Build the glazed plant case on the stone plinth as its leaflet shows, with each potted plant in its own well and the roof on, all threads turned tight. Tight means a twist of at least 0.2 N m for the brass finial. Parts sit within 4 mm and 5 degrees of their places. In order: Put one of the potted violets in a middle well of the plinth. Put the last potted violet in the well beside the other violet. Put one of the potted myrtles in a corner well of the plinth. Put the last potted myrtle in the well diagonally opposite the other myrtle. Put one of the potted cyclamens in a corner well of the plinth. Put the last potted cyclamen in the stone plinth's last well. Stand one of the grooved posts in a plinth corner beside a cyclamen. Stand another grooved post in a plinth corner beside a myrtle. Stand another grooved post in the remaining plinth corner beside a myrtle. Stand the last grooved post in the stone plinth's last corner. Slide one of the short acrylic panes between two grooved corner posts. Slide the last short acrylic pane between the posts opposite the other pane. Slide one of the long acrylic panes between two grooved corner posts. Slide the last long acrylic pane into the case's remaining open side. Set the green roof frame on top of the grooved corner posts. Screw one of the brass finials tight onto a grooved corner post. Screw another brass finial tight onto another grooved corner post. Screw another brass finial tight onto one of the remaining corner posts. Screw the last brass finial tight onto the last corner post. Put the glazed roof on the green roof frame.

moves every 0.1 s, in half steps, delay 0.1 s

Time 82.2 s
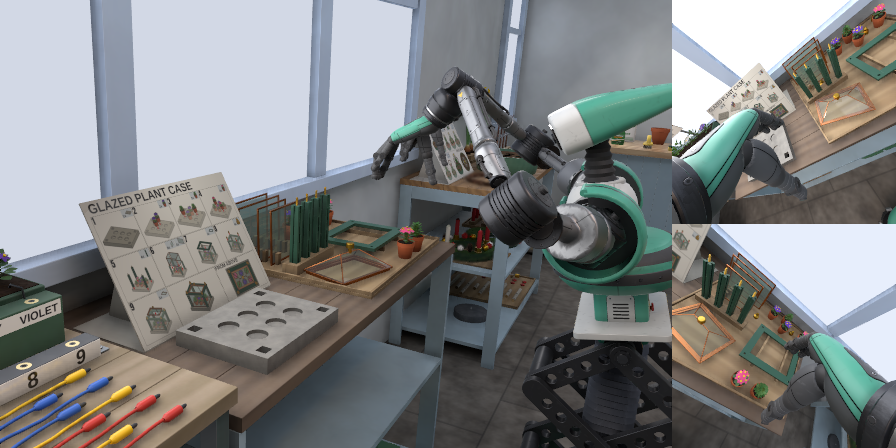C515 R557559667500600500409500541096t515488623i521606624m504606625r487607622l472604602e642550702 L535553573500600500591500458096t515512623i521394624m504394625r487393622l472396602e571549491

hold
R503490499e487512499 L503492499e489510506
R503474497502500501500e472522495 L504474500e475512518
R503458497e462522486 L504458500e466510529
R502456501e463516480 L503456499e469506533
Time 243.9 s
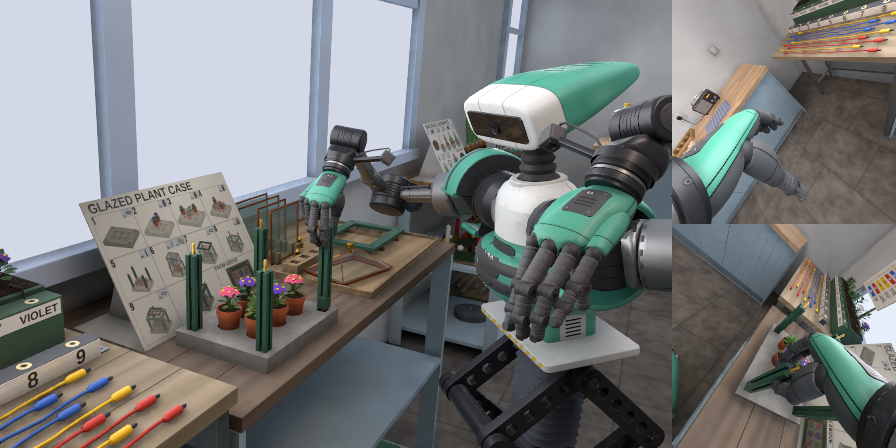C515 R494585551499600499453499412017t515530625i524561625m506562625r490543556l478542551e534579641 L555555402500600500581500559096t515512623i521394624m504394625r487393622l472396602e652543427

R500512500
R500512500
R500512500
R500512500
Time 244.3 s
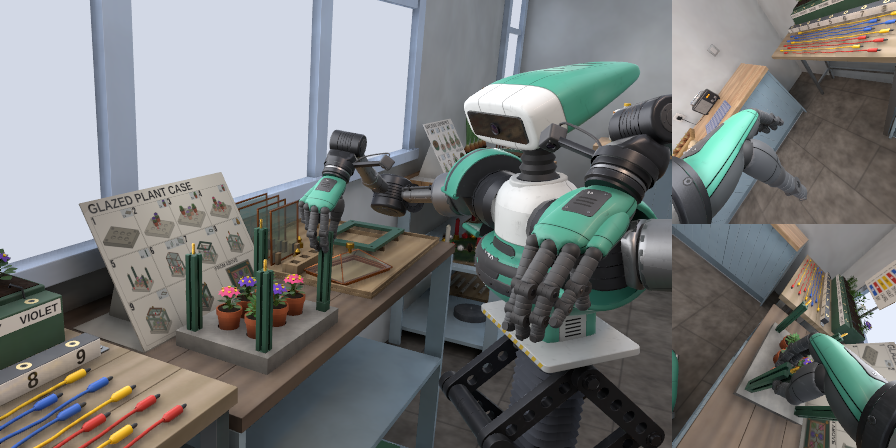C515 R494587551499600499453499412017t515530625i524561625m506562625r490543556l478542551e535579641 L555555402500600500581500559096t515512623i521394624m504394625r487393622l472396602e652543427

R500510500
R502510501
R502512501
R500512500
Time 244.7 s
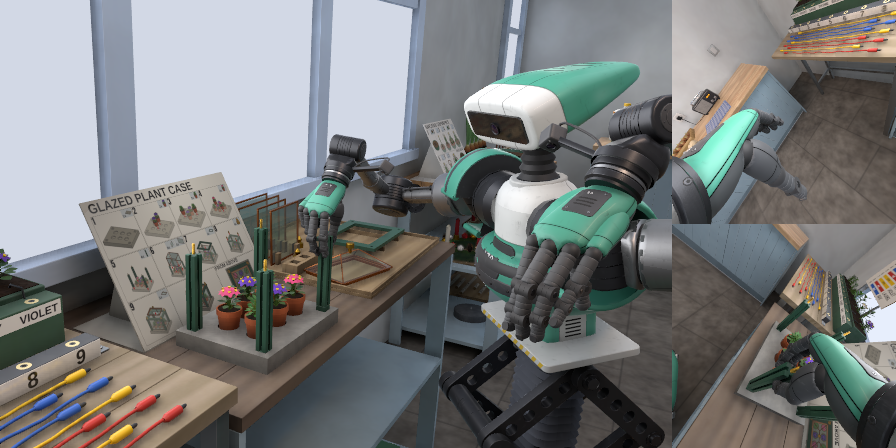C515 R494589551499600499453499412017t515530625i524561625m506562625r490543556l478542551e536580642 L555555402500600500581500559096t515512623i521394624m504394625r487393622l472396602e652543427

R500512500
hold
hold
hold
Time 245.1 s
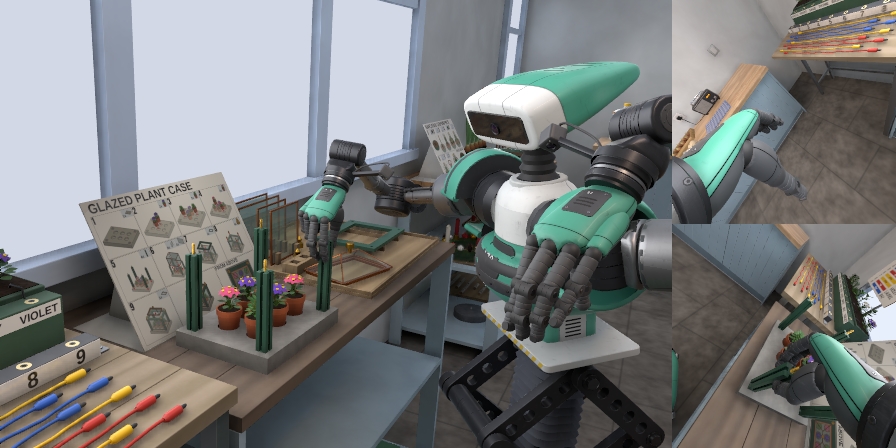C515 R494592551500600499453499412017t515530625i524561625m506562625r490543556l478542551e537580643 L555555402500600500581500559096t515512623i521394624m504394625r487393622l472396602e652543427

R500498500t501510497i499495498m500496498
R500496500t500502500i500499500m500499500
Rt500499500i500501500m500501500
Rt500499500i500501500m500502500
Rt500499500i500502500m500502500
Rt500498500i500503500m500502500
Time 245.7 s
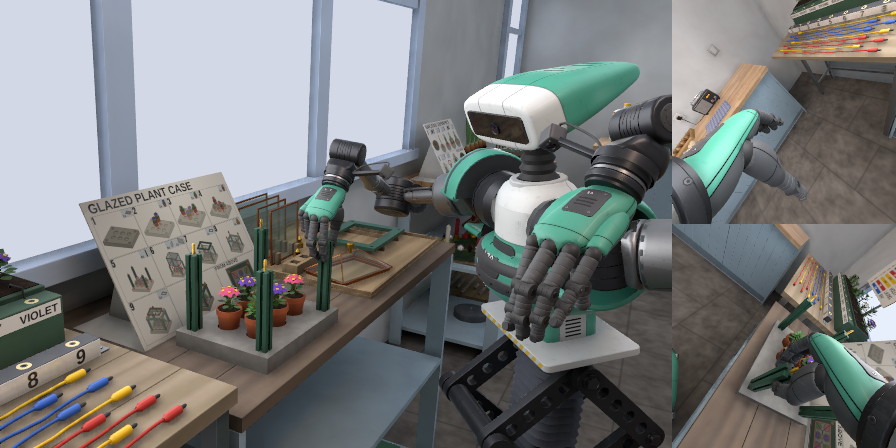C515 R494591551499600499453499412021t515527625i524563626m506564626r490543556l478542551e537580642 L555555402500600500581500559096t515512623i521394624m504394625r487393622l472396602e652543427

Rt500494500i500508500m500507500r500498502l500499502
Rt500494500i500508500m500508500r500497504l500499503
Rr500498507l501498506
Rl500499504
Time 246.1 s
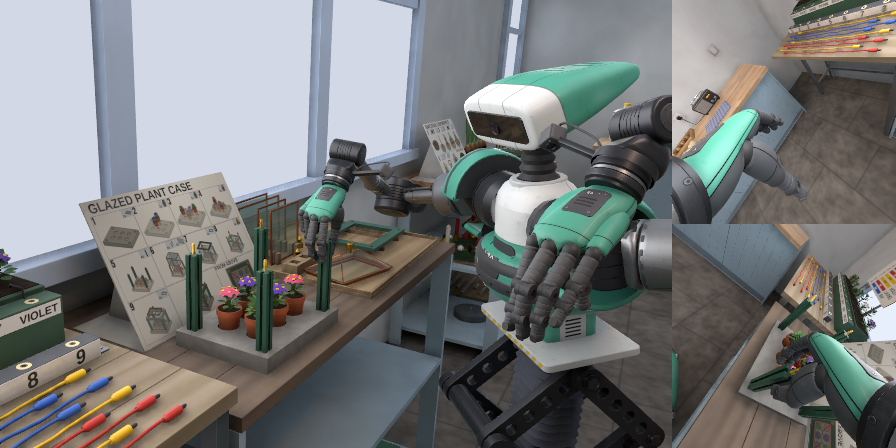C515 R494591551499600499453499412034t514522625i524571626m506571626r490541559l478541553e537580642 L555555402500600500581500559096t515512623i521394624m504394625r487393622l472396602e652543427

Rr500500504l500500502
R500490500l500500502
R500472500r500500502
R499448502500502500500r500500502
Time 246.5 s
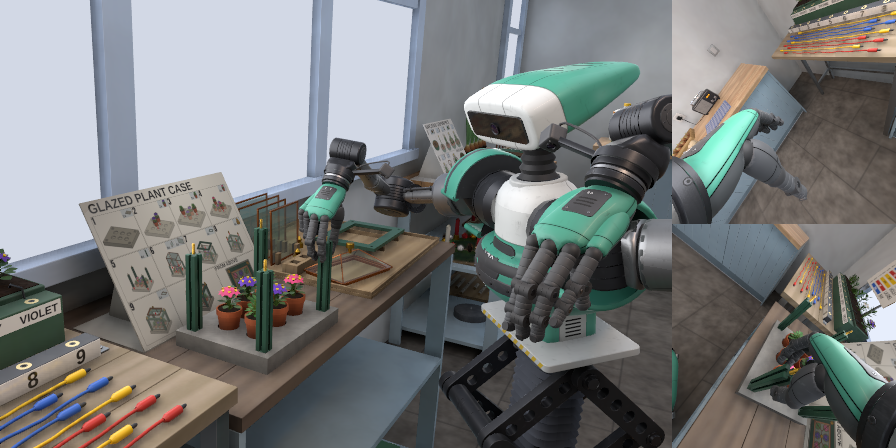C515 R494590551499600499453499412036t514521625i524572626m506573626r490540564l478540557e536580642 L555555402500600500581500559096t515512623i521394624m504394625r487393622l472396602e652543427

R499430502l501500501
R498428510500504500500l501500501
R494442524500510500500
R488466545500520500500l500499501
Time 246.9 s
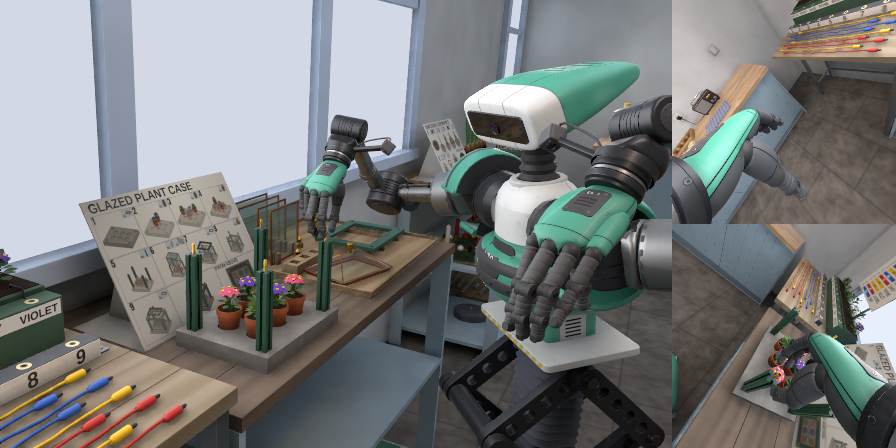C515 R494577553499600499451499413036t514521625i524572626m506573626r490540566l479540559e532577639 L555555402500600500581500559096t515512623i521394624m504394625r487393622l472396602e652543427

R482488564500528500500
R478502580499534502500
R475508587499538502500
R476510590499538502500
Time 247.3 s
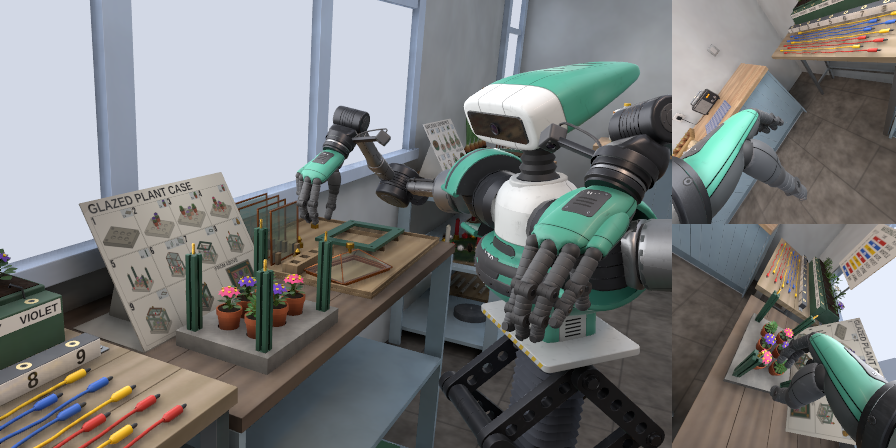C515 R490575566499600499435498424036t514521625i524572626m506573626r490540566l478539560e539573646 L555555402500600500581500559096t515512623i521394624m504394625r487393622l472396602e652543427

R476512590500538500500
R474512589500540500500
R474510589500540500500
R474510589501540503500e586418518
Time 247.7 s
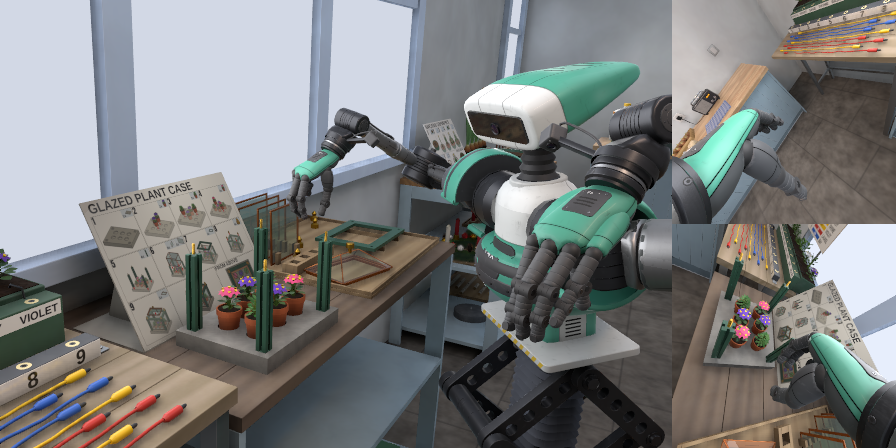C515 R485578584499600499417498445036t514521625i524572626m506573626r490540566l478539560e557562656 L555555402500600500581500559096t515512623i521394624m504394625r487393622l472396602e652543427

R476510590501540503500e572434508
R473510591499540502500e558450502
R473510591499538502500
R474512589499538502500
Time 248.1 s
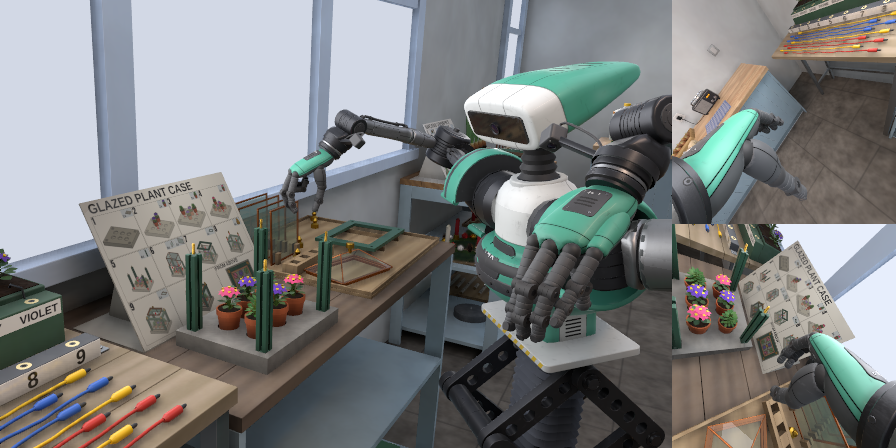C515 R479580602497600499405497470036t514521625i524572626m506573626r490540566l478539560e571548658 L556555402499600500581500559096t515512623i521394624m504394625r487393622l472396602e652543427

R476512590502540501500
R474512589502540501500
R474510589500540500500
R474510589499540502500
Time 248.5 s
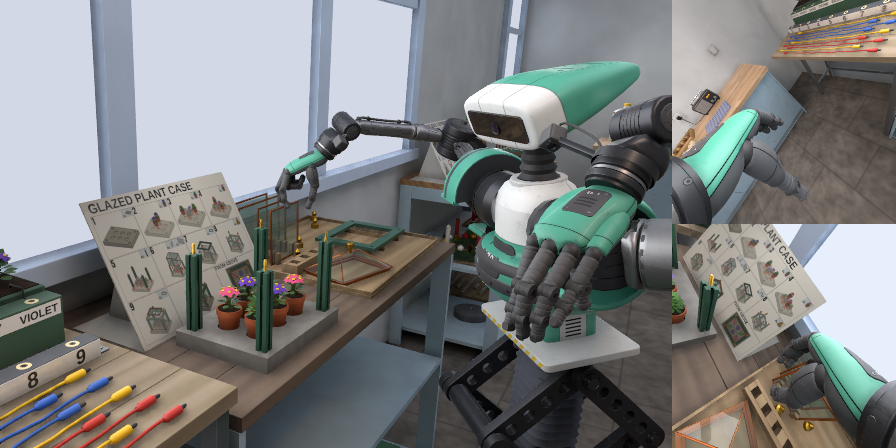C515 R474583620497600500400497496036t514521625i524572626m506573626r490540566l478539560e577543657 L556555402500600500581500559096t515512623i521394624m504394625r487393622l472396602e652543427

R474510589501540503500
R474512589501538503500
R474510589502538501500
R477510581500536500500
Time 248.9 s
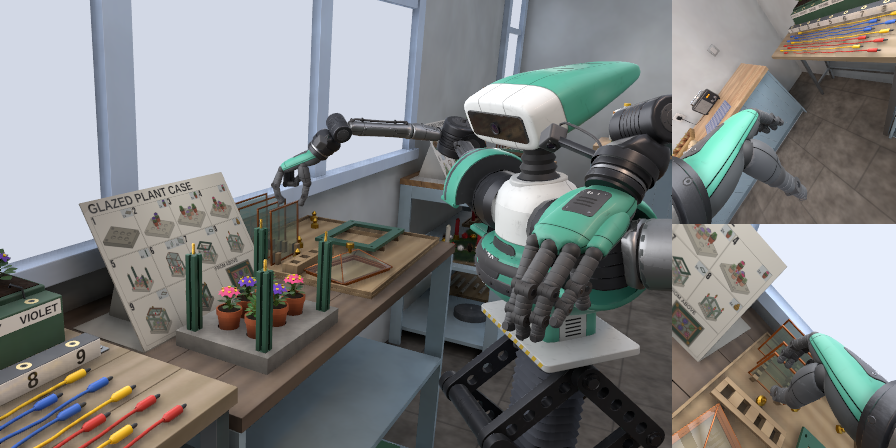C515 R469585638496600500403496523036t514521625i524572626m506573626r490540566l478539560e577542657 L556555402500600500581500559096t515512623i521394624m504394625r487393622l472396602e652543427

R480508570500532500500
R486510550501524503500
R490512528502514501500
R497512512502506501500
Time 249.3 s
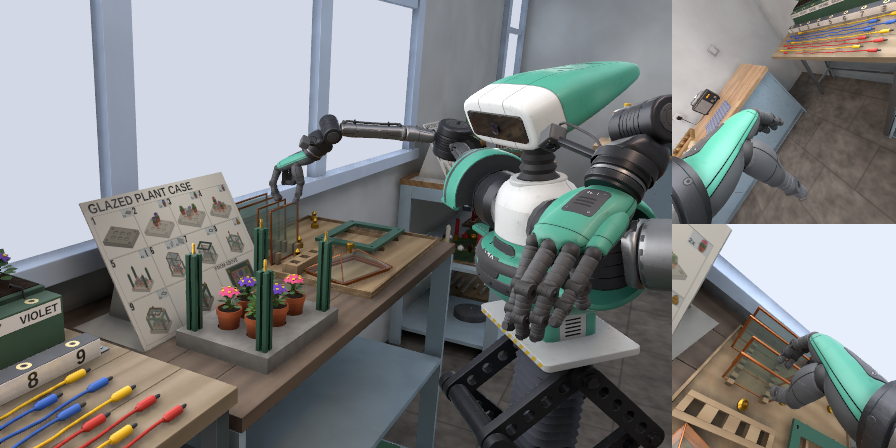C515 R465587651496600501409496542036t514521625i524572626m506573626r490540566l478539560e574543657 L555555402500600500581500559096t515512623i521394624m504394625r487393622l472396602e652543427

R498508504
hold
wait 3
Rt501507500i500494500m500494500
Rt501512500i500489500m500488500
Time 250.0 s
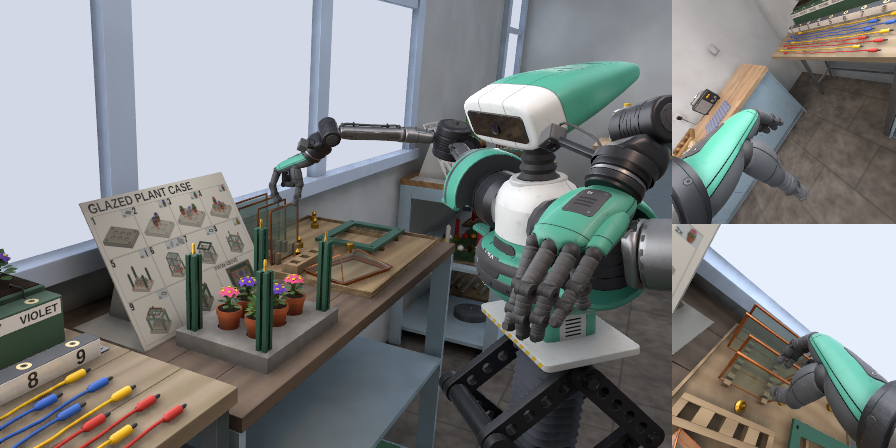C515 R465589652496600502410495543036t514521625i524572626m506573626r490540566l478539560e574544657 L555555402500600500581500559096t515512623i521394624m504394625r487393622l472396602e652543427

Rt501506499i500497499m500497499
Rt500502499i500497499m500498499
Rt500501500i500498500m500498500
Rt500507499i499495500m500494499r500500499l501501499
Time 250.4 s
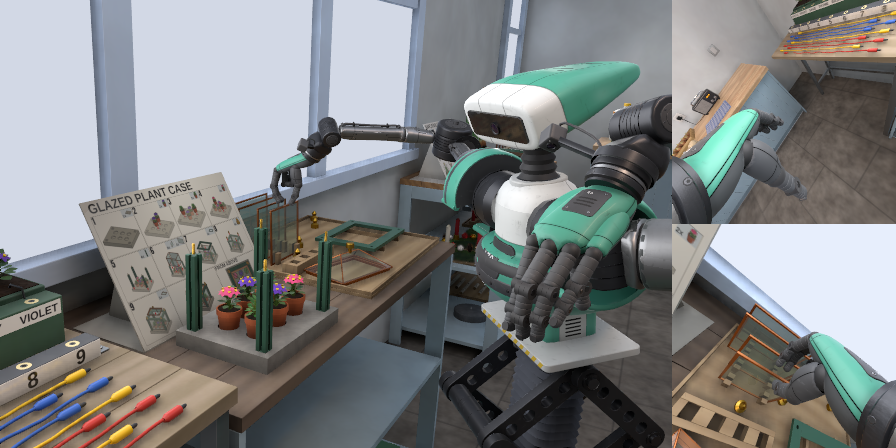C515 R465589652496600502410495543021t515530624i524565625m506566625r490540566l478539560e574544657 L555555402500600500581500559096t515512623i521394624m504394625r487393622l472396602e652543427

Rt499500500i500499500m500499500r501500500l501500500
Rt500501500i500499500m500499500r501500500
Rt500505498i500497499m500497499r500500499l500500499
Rt500501500i500499500m501500500r499500500l500501500
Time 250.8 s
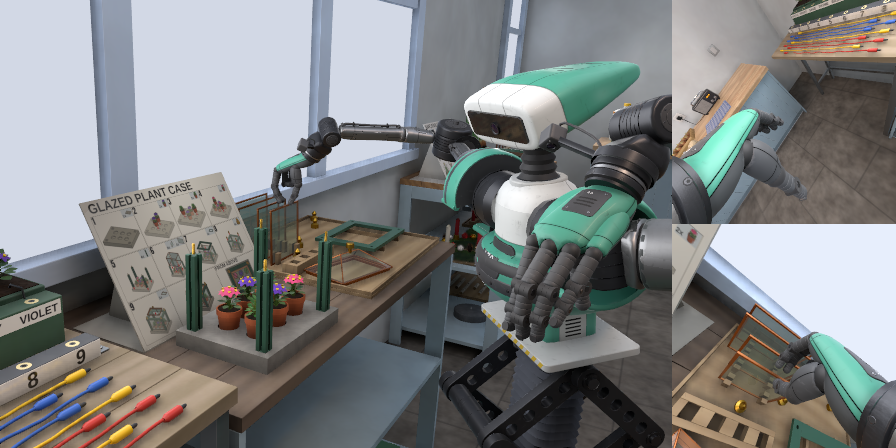C515 R465588652496600502410495543015t515532624i524562625m506562625r491540566l479539559e574544657 L555555402500600500581500559096t515512623i521394624m504394625r487393622l472396602e652543427

R500502500t500505499i500497499m500498499r499500499l500500499
R499506497t501509498i499496499m500496499r500500497l500500498
R497510497t500499500i500501500m500500501r500500501l500500501
R498512495t499494502i500503501
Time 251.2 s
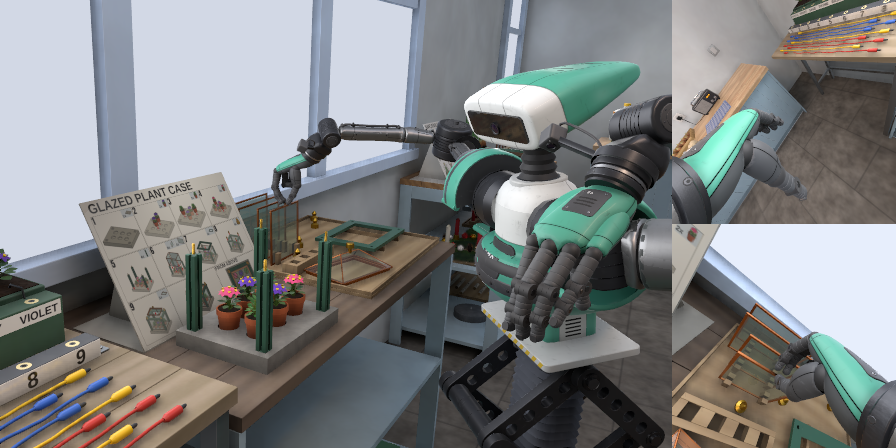C515 R465589651496600502410495543002t516540622i523557624m506558624r490540564l479539558e573544657 L555555402500600500581500559096t515512623i521394624m504394625r487393622l472396602e652543427

R497512497t499493502r500500502
R499510497
R500510500
R500512500
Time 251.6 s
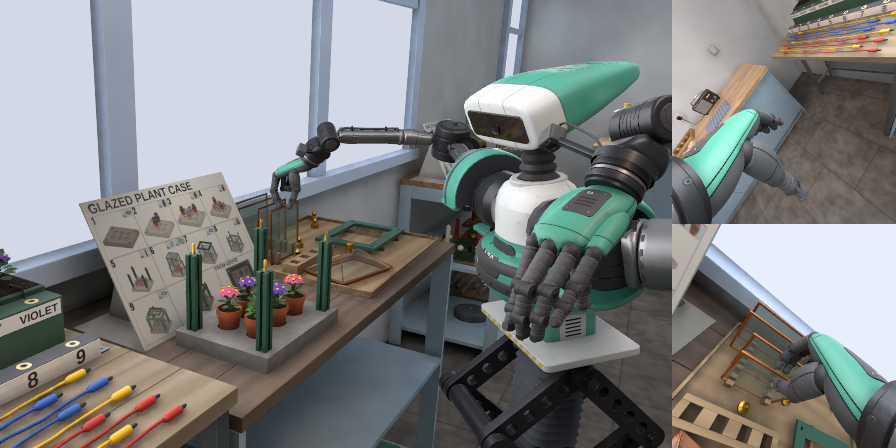C515 R464592651496600501410496543012t515533624i523561625m506560625r490540566l479539560e573544657 L555555402500600500581500559096t515512623i521394624m504394625r487393622l472396602e652543427

R500510500
hold
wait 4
Rt500505500i500496500m500495500
hold
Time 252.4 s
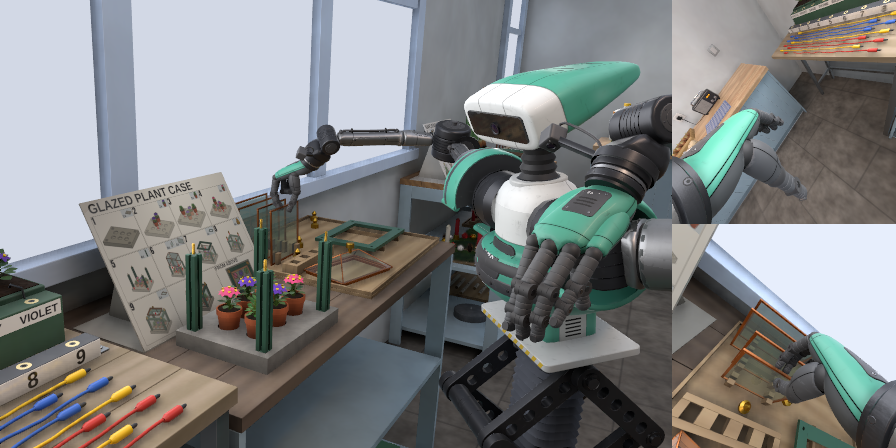C515 R464593651496600502410496543012t515533624i523561625m506560625r490540566l479539560e573544657 L555555402500600500581500559096t515512623i521394624m504394625r487393622l472396602e652543427

Rt500505500i500495500m500494500
Rt500504500i500495500m500494500
Rt500504500i500495500
Rt500499500i500495500m500500499
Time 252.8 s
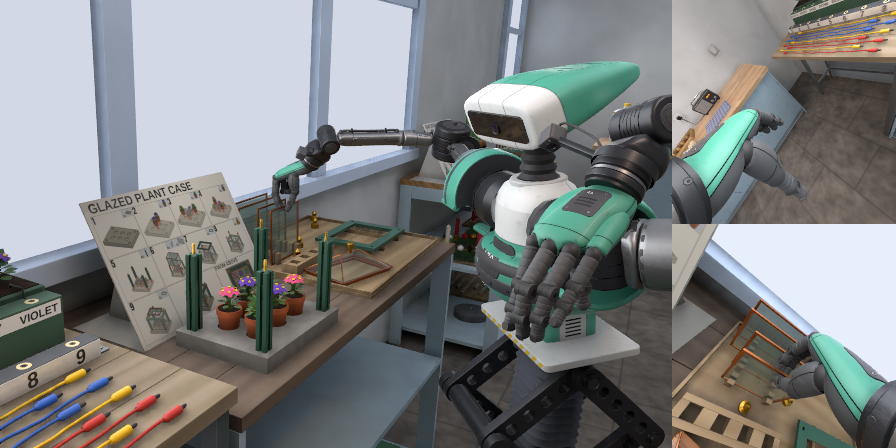C515 R464593651496600502410495543002t515538625i523555625m507554626r490540566l479539560e573544657 L555555402500600500581500559096t515512623i521394624m504394625r487393622l472396602e652543427

Rt501508497i499498499m499496497r500500499l500500499
Rt502517494i498495497m499492496r500500497l500500497
Rt503523491i498492496m499489495l501500497
Rr500500497
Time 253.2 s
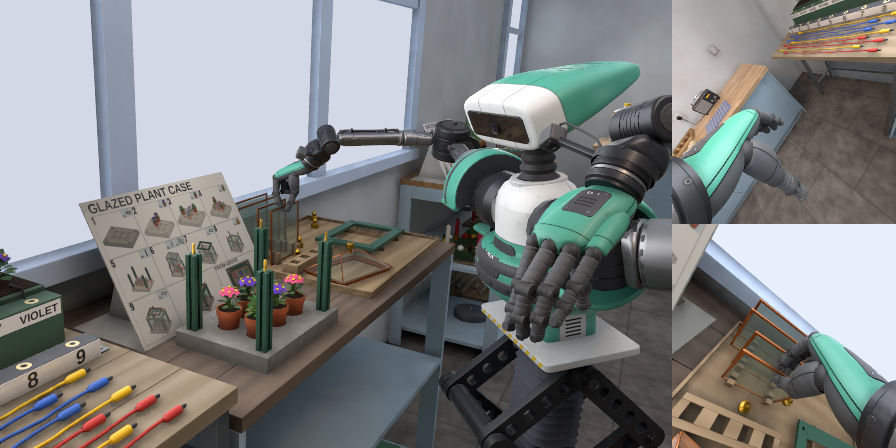C515 R464593651496600502410496543000t515539624i523553625m506553625r490540565l478539558e573544657 L555555402500600500581500559096t515512623i521394624m504394625r487393622l472396602e652543427

Ri498491496m499489494r500500497l501501498
Rr500500497l501500498
Rr500500497l500500498
Rt502521491r500500497l500500498
hold
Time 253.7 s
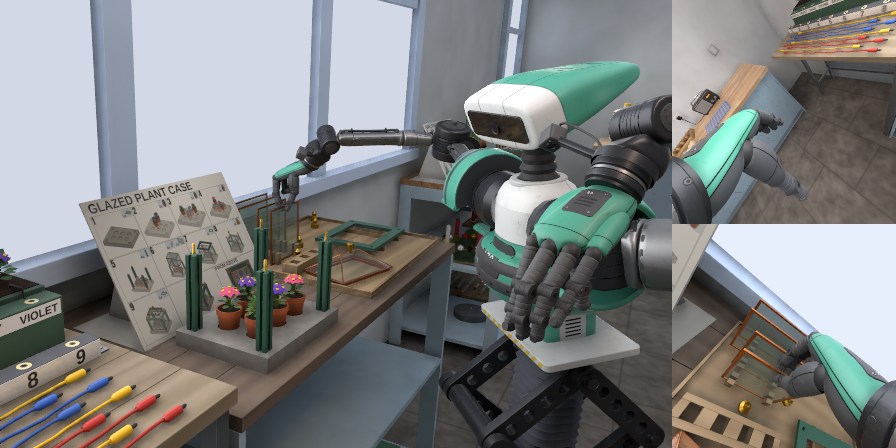C515 R464593651496600502410496543000t515540624i523553625m506553625r490540560l479540555e573544657 L555555402500600500581500559096t515512623i521394624m504394625r487393622l472396602e652543427

R500498500r500501498l500501498
R500482500
R500460500
R502432501r499501499l500501499
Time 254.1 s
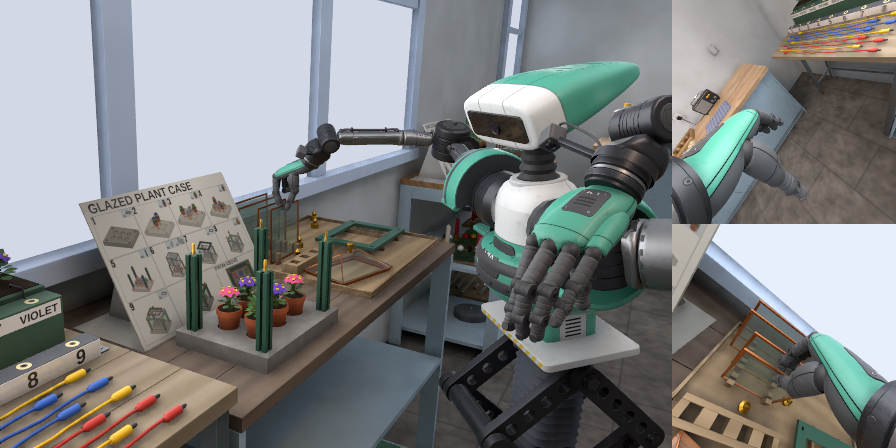C515 R464591651496600502410496543000t515540624i523553625m506553625r490541558l479541552e573544657 L555555402500600500581500559096t515512623i521394624m504394625r487393622l472396602e652543427

R502412501
R500402500
R499404497500498500500r500501499
R501410487500492500500
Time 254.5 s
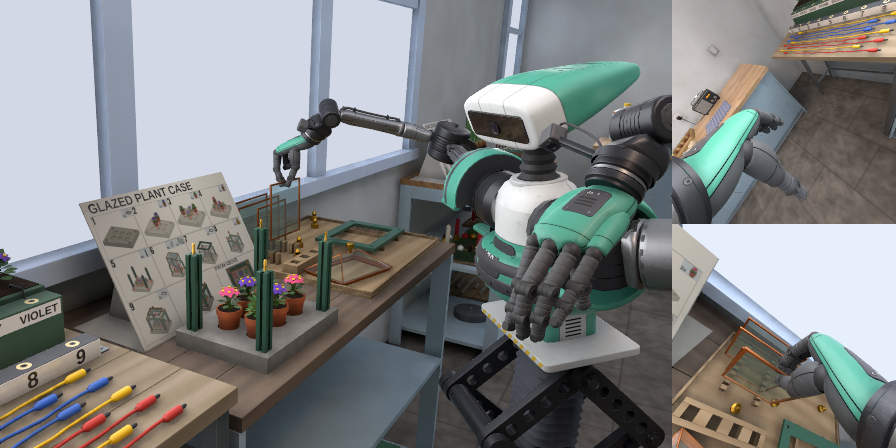C515 R464574651496600502410495543000t515540624i523554625m506553625r490541557l478542551e571545657 L556555402500600500581501559096t515512623i521394624m504394625r487393622l472396602e652543427

R504418474500486500500e467518497
R507434453500478500500e478498495
R510450435500468500500e496476494
R511456422500462500500e501464492
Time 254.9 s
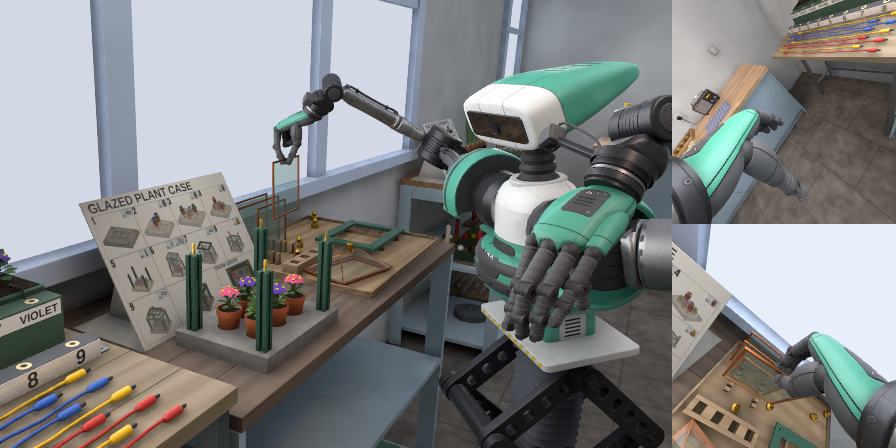C515 R465560645495600501406495533000t515540624i523554625m506553625r490542556l478542551e565548657 L555555402500600500581500559096t515512623i521394624m504394625r487393622l472396602e652543427

R512458418500460500500
R511460416500458500500
R510460418499458502500
R510460418497458501500
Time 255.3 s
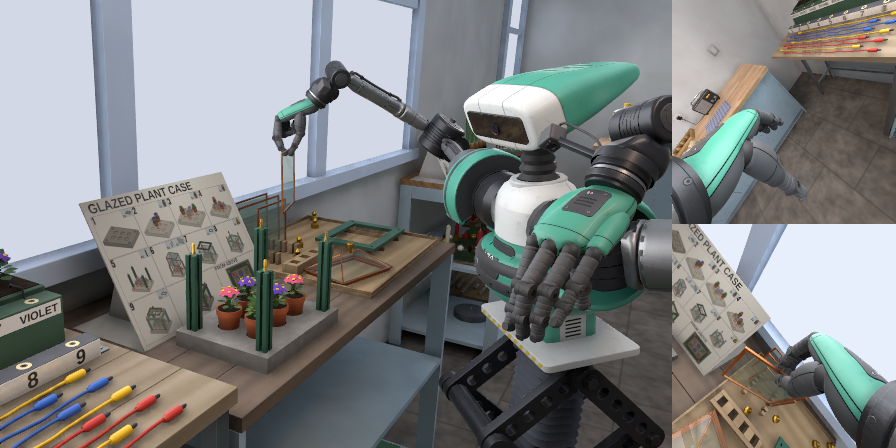C515 R467552629495600500400495506000t515540624i523554625m506553625r490542556l478542551e566541655 L555555402500600500581500559096t515512623i521394624m504394625r487393622l472396602e652543427

R510460418498460499500
R510460418498460499500
R510460418497460501500
R510460418497460501500
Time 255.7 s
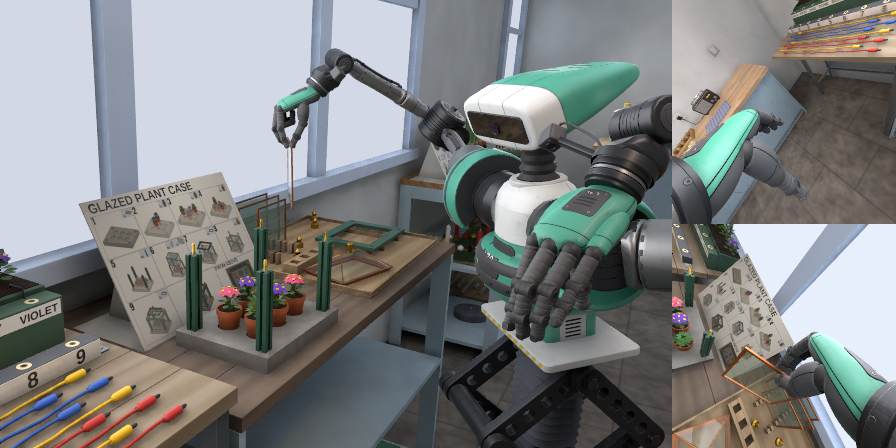C515 R469544612496600499403496478000t515540624i523554625m506553625r490542556l478542551e565533652 L555555402500600500581501559096t515512623i521394624m504394625r487393622l472396602e652543427

R512462418497460501500
R512462418500458500500
R510460418497458501500
R510460418497460501500t501520491m499490495r500501499
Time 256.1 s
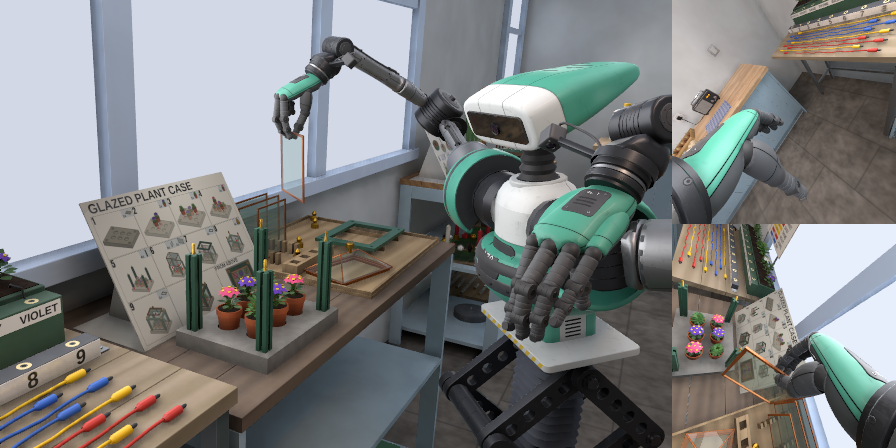C515 R472536596496600498413495451000t515540624i523554625m506553625r490542556l478542551e561525647 L555555402500600500581501559096t515512623i521394624m504394625r487393622l472396602e652543427

R510460418497460501500
R512462420500460500500
R512462420498460499500
R512462420498460499500
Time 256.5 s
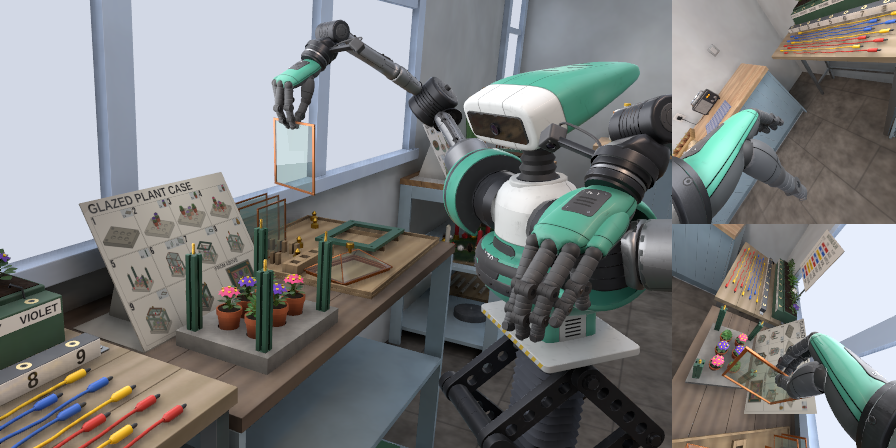C515 R474528580497600496429495429000t514540624i523554625m505553625r490543556l478542551e556518640 L555555402500600500581501559096t515512623i521394624m504394625r487393622l472396602e652543427

R510466424498462499500
R507482436499468502500
R506502450499476502500e469504485
R506530470498484499500e475524507
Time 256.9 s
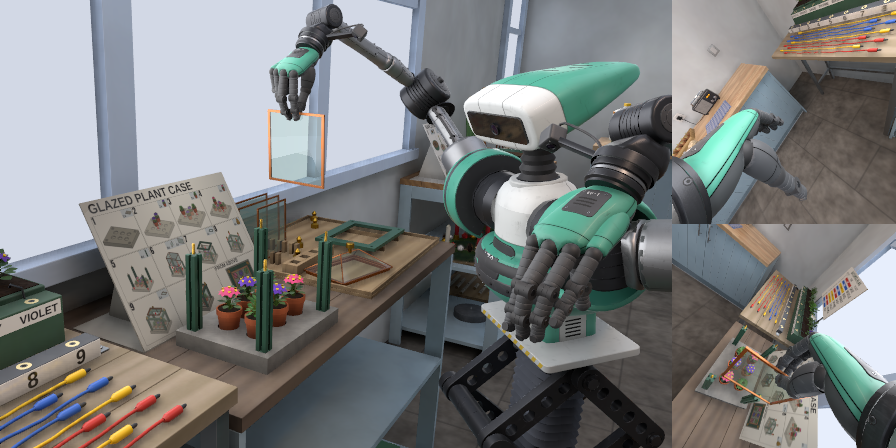C515 R475523566497600495449494414000t514540624i523554625m505553625r490543556l478542551e549513631 L555555402500600500581500559096t515512623i521394624m504394625r487393622l472396602e652543427

R504554486498492499500e486532522
R502570496
R500572500
R500562500
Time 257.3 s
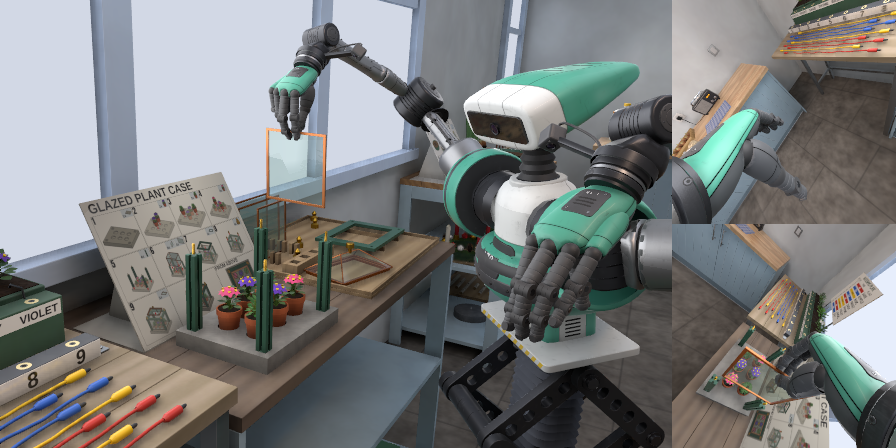C515 R476534562498600494453494412000t514540624i523554625m505553625r490543556l478542551e546518634 L555555402500600500581500559096t515512623i521394624m504394625r487393622l472396602e652543427

R500548500
R500526500
hold
hold
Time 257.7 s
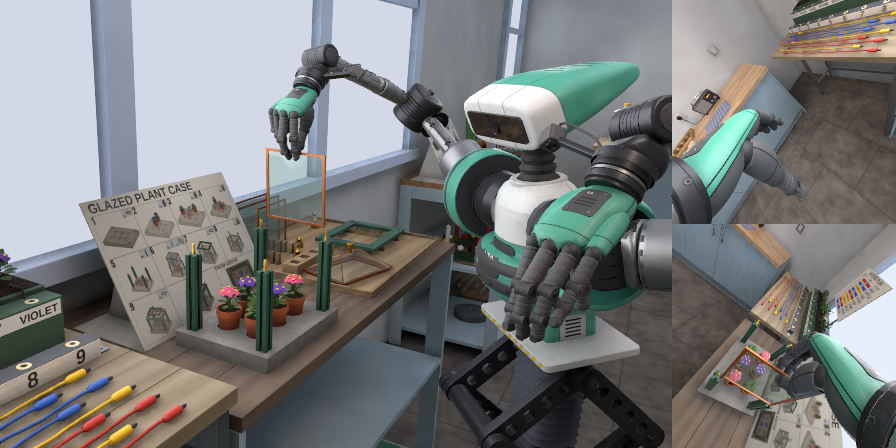C515 R476543562498600494453494412000t514540624i523554625m505553625r490543556l478542551e547522638 L555555402500600500581500559096t515512623i521394624m504394625r487393622l472396602e652543427

Rt500520492i499490496
hold
hold
R502500501497496501500
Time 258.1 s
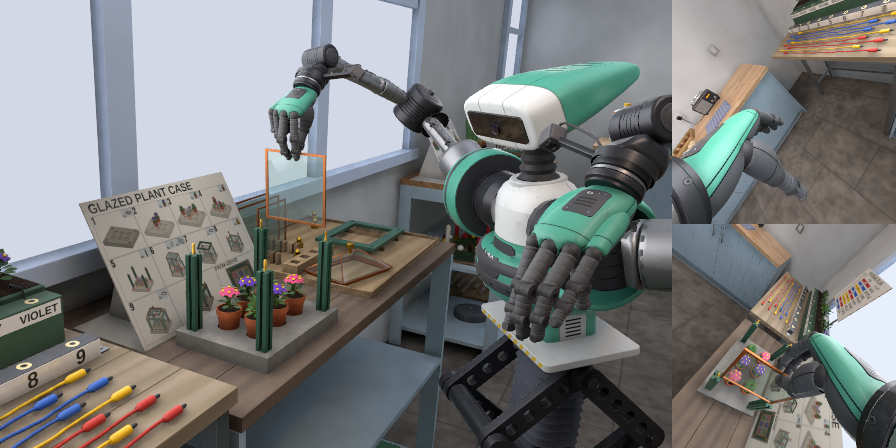C515 R476543562498600494453494412000t514540624i524553625m505553625r490543556l478542551e547522638 L555555402500600500581500559096t515512623i521394624m504394625r487393622l472396602e652543427

R502504501497494503500
R502510501497494503500
R502516501497496503500
R502520501
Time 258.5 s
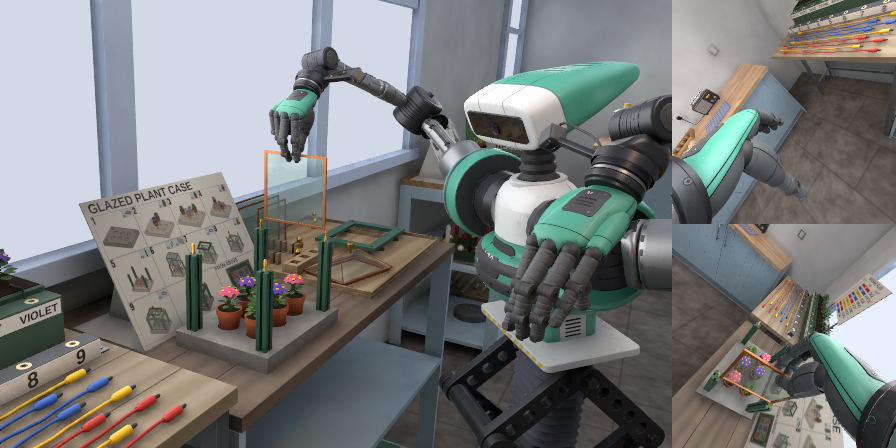C515 R476544562496600492456491410000t514540624i524553625m505553625r490543556l478542551e547524639 L555555402500600500581500559096t515512623i521394624m504394625r487393622l472396602e652543427

R500520500
R500514500
hold
hold
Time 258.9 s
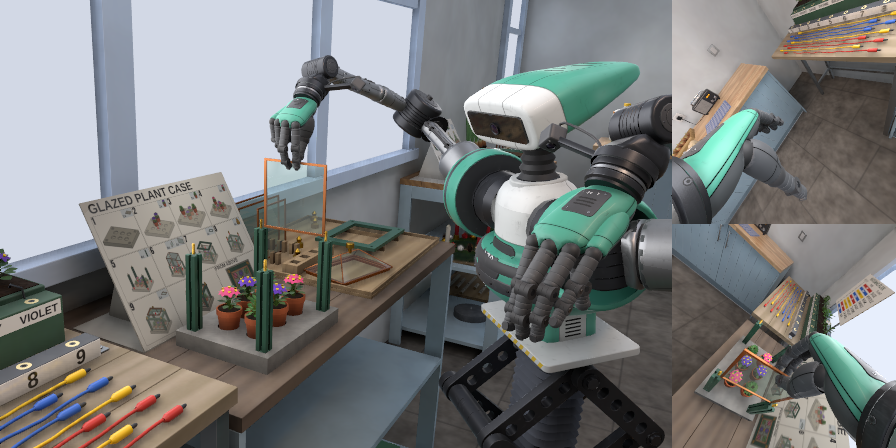C515 R476548562496600491457490410000t514540624i524553625m505553625r490543556l478542551e547526641 L555555402500600500581500559096t515512623i521394624m504394625r487393622l472396602e652543427

hold
hold
R500498500500502500500
R500498500500506500500
R500500500499508502500
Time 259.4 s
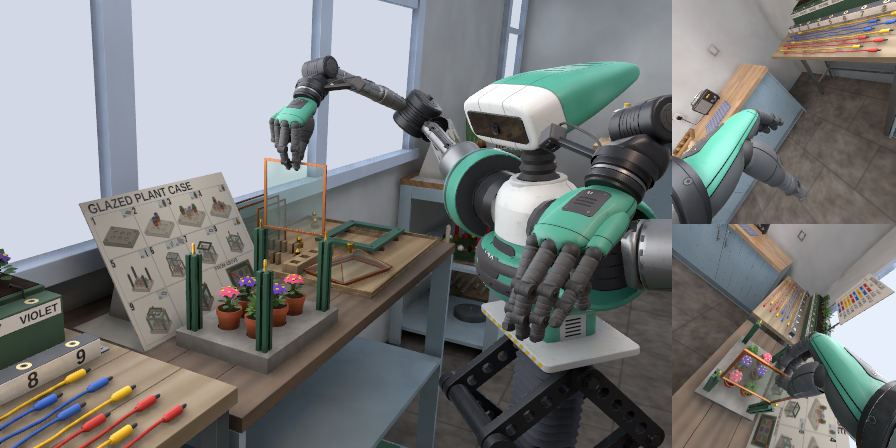C515 R476548562496600491456490411000t514540624i524553625m505553625r490543556l478542551e547526641 L555555402500600500581500559096t515512623i521394624m504394625r487393622l472396602e652543427

R500500500499506502500
hold
hold
hold
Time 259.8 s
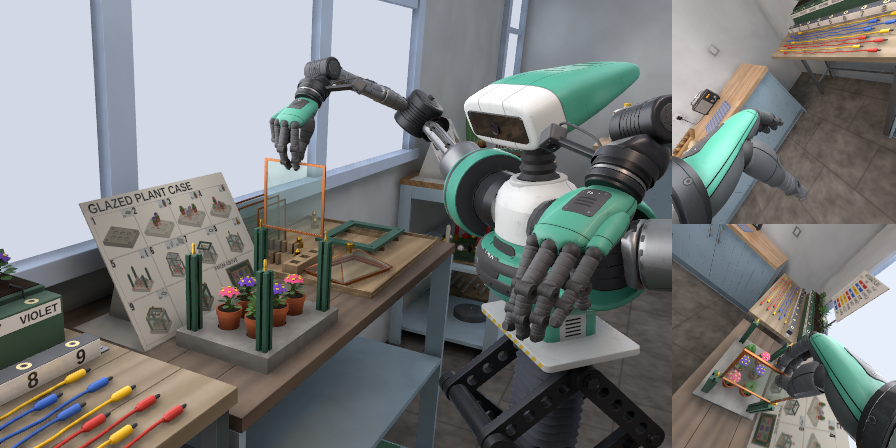C515 R476548562495599491453490412000t514540624i524553625m505553625r490543556l478542551e548526641 L555555402500600500581500559096t515512623i521394624m504394625r487393622l472396602e652543427

hold
hold
R502502501
R502506501
R500510500t502521491i497490495
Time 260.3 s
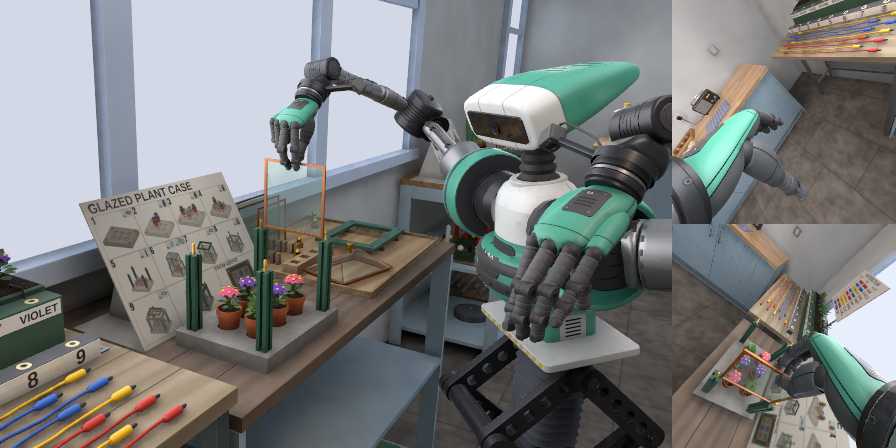C515 R476548562495599491453490412000t514540624i524553625m505553625r490543556l478542551e548526641 L555555402500600500581500559096t515512623i521394624m504394625r487393622l472396602e652543427

R500510500
R500512500
R500512500
hold
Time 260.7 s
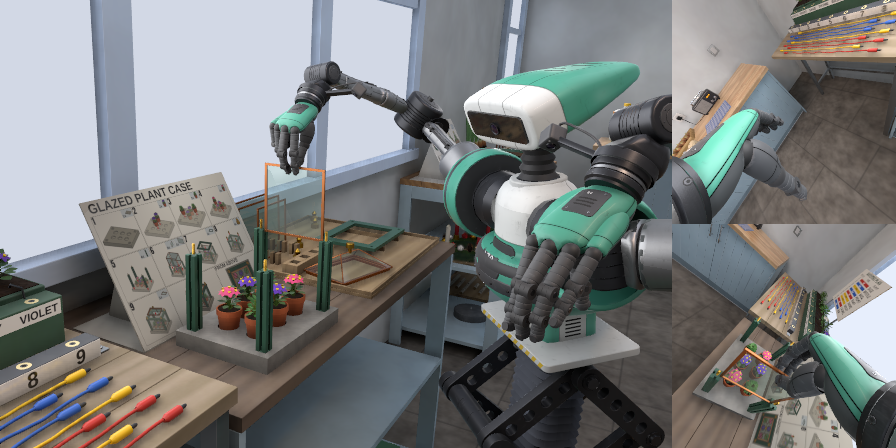C515 R476550562495599491453490412000t514540624i523553625m505553625r490543556l478542551e548527642 L555555402500600500581500559096t515512623i521394624m504394625r487393622l472396602e652543427

hold
hold
R502518501
R502540501502500501500
R502562501
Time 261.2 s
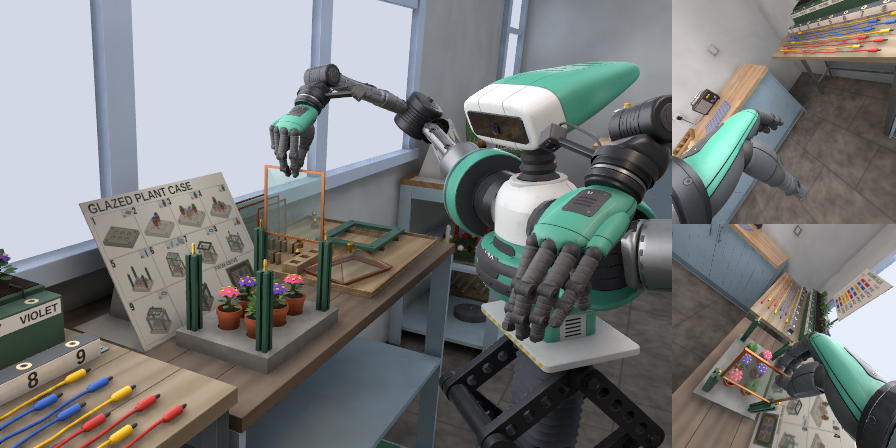C515 R476552562495599491453490412000t514540624i523553625m505553625r490543556l478542551e548528642 L555555402500600500581500559096t515512623i521394624m504394625r487393622l472396602e652543427

R500570500
R500578500
R502580501
R503580499
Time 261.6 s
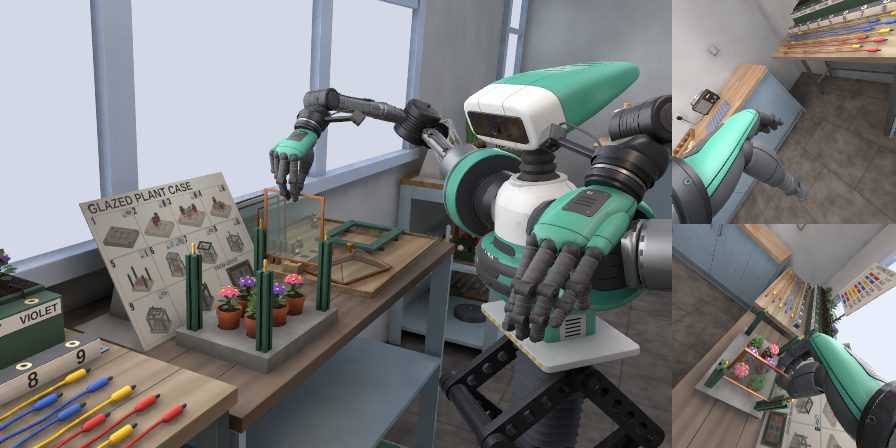C515 R476566562494600492453491412000t514540624i523553624m505553625r490543556l478542551e548532645 L555555402500600500581500559096t515512623i521394624m504394625r487393622l472396602e652543427

R503576499
R502568501501498503500
R502558501
R500542500
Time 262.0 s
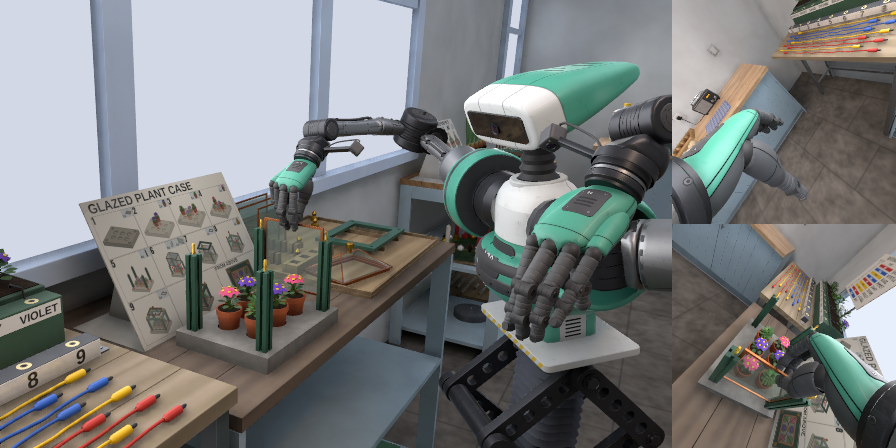C515 R476581562494600492453491412000t514540624i523553624m505553625r490543556l478542551e548537647 L555555402500600500581500559096t515512623i521394624m504394625r487393622l472396602e652543427

R500528500
R500512500
hold
hold
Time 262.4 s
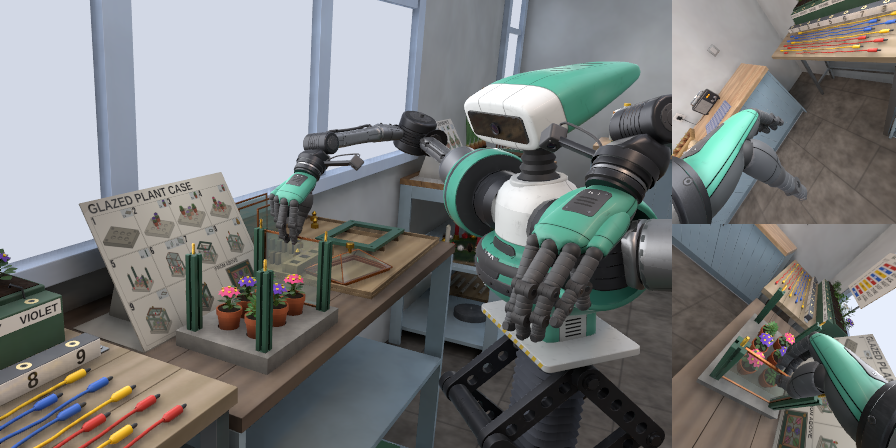C515 R476587562493599492454490412000t514540624i523553624m505553625r490543556l478542551e547539648 L556555402499600500581501559096t515512623i521394624m504394625r487393622l472396602e652543427

hold
Rt500510496i499495498m501494497
R501504503t499500500i500499500m500499500
Rt500499500i500501500m500501500
R500504500t500499500i500502500m499502500
